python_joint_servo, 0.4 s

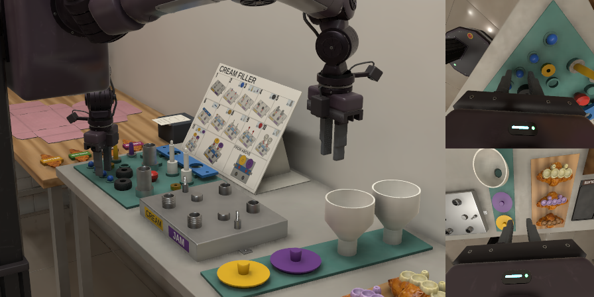R joints 121 60 -133 100 -72 12 126, 475 -359 1145, 0 0 -100, 1 -100 0, 28. L joints 70 77 -125 96 -36 -9 53, 300 438 881, 0 0 -100, 79 61 0, 34. Torso joints 935. Base. Camera -366 -1400 1613, 47 82 -33, 87 -50 -1
right.servo_j([2.117, 1.040, -2.323, 1.738, -1.255, 0.215, 2.192])
right.gripper.move(0.028)
left.servo_j([1.221, 1.342, -2.182, 1.679, -0.625, -0.165, 0.930])
left.gripper.move(0.034)
torso.move(0.935)
base.move(0.000, 0.000, 0.000)

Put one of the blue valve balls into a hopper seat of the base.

left.servo_j([1.205, 1.325, -2.184, 1.660, -0.608, -0.160, 0.934])
left.gripper.move(0.014)
